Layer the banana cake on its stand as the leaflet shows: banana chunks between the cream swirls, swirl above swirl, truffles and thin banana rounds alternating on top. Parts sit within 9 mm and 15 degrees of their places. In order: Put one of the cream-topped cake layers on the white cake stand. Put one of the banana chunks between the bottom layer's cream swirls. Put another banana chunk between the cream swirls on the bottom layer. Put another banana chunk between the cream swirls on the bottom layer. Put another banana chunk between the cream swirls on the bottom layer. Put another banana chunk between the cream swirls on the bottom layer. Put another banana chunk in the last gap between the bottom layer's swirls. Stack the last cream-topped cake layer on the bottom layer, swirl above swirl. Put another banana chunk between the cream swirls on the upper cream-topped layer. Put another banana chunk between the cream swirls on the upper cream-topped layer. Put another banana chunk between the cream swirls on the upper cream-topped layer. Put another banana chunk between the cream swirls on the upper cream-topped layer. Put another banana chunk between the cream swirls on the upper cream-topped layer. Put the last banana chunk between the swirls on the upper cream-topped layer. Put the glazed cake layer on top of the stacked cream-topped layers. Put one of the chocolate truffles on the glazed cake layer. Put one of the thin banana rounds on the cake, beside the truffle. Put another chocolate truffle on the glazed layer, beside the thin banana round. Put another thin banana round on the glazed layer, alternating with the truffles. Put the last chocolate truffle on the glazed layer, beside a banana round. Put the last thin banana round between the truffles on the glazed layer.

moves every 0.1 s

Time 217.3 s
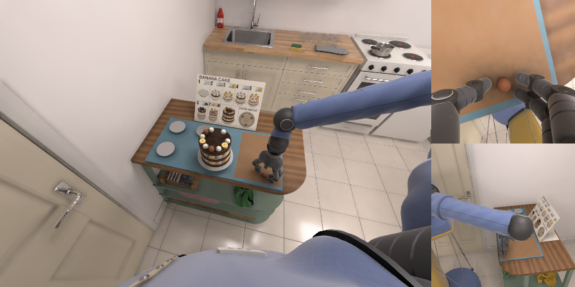C551 R565693354501600500578500438040t500468677i515530678m485530678e657552341 E492551

hold
R499499499t500504500i500496500m500495500
Rt500512500i500488500m500487500
Rt500512500
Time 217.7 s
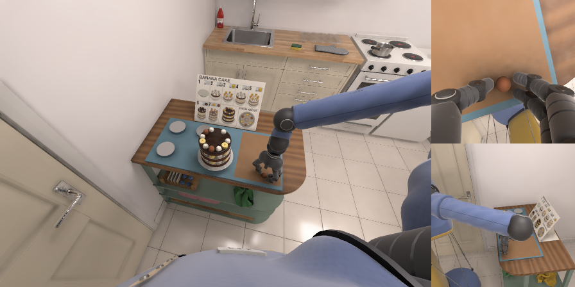C551 R566693354501600500578500438026t500475677i515523678m485525679e657552341 E492551

Rt500502500i500499500m500497499
Rt500505498i500496499m500495498
Rt500508497i500494498m500493497
R499498499t500509497i500492498m500492498
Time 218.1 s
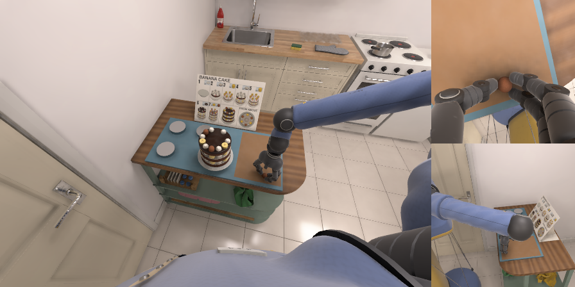C551 R565693354500600500578500438018t500480676i515520678m485520677e657552341 E492551

R499493499t500506499i500495499m500494499
R499485499500499501500t500506498
R498475499500497501500e507485494
R497466500500494500500t500507497m500494498
